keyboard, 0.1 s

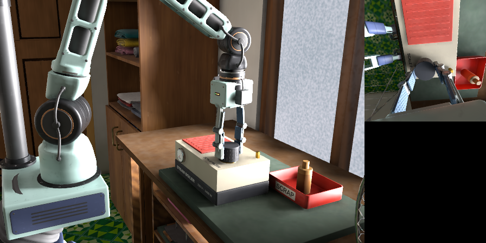R 125 337 912, 0 100 0, 81 0 58, 55. Base. Camera 494, 0 28 96, 100 0 0

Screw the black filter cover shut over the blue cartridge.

> s1 e12 x10
